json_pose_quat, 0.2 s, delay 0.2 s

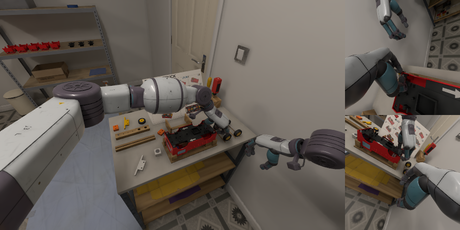R 535 -362 119, 0 0 -100, 94 35 1, 48, tips 21 24 153, 34 92 154, 9 92 155. L 709 -216 103, 23 -5 -97, 37 93 4, 5, tips 24 -41 133, 26 -79 136, 9 -54 93. Base. Camera 194 2 663, 76 2 -66, 2 -100 0
{"right": {"position": [0.535, -0.362, 0.119], "rotation": [0.001, 0.568, 0.823, 0.003], "gripper": 0.048, "thumb": [0.021, 0.024, 0.153], "index": [0.034, 0.092, 0.154], "middle": [0.009, 0.092, 0.155]}, "left": {"position": [0.709, -0.216, 0.103], "rotation": [0.116, 0.187, 0.975, -0.001], "gripper": 0.005, "thumb": [0.024, -0.041, 0.133], "index": [0.026, -0.079, 0.136], "middle": [0.009, -0.054, 0.093]}, "base": [0.000, 0.000, 0.000]}

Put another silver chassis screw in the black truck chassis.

{"right": {"position": [0.535, -0.361, 0.119]}, "left": {"position": [0.710, -0.207, 0.130], "gripper": 0.001, "thumb": [0.024, -0.043, 0.132], "index": [0.026, -0.077, 0.134], "middle": [0.009, -0.053, 0.089]}}
